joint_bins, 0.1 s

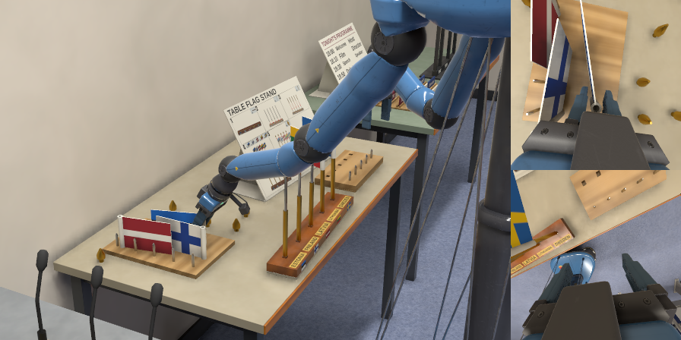R joints 20 21 95 0 -115 -20, 518 -373 1033, 0 0 -100, 0 -100 0, 94. L joints 0 31 37 -11 -39 21, 687 245 843, 49 12 -86, 25 -97 0, 31. Torso joints 817. Base. Camera -774 1552 1865, 63 -66 -40, -73 -69 -1

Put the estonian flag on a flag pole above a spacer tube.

128 128 128 128 128 128 255 128 128 128 128 128 128 0 128 128 128 128
